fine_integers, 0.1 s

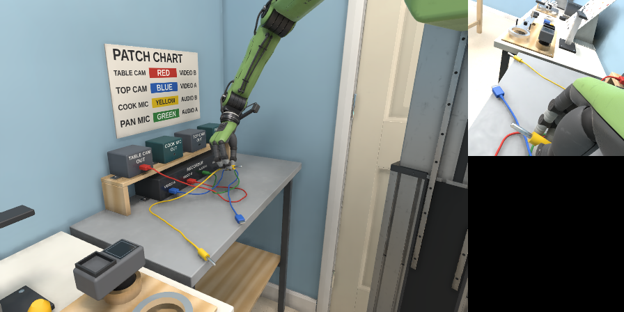R 149 -512 897, -6 24 -97, 96 28 1, 9, tips 15 34 124, 24 57 125, 7 58 125, -10 43 56. Base. Camera 610 157 1174, -56 -78 -29, -81 58 -1
14866,-51205,89717,-17679,-23520,-2369,874,1532,3401,12447,2432,5747,12544,695,5803,12512,-1013,4294,5607,0,0,0

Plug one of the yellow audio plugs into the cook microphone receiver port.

15190,-51217,88195,-19047,-22286,-899,0,1775,4898,11940,2269,5002,12275,629,5159,12248,-1012,4301,5609,1,0,-5
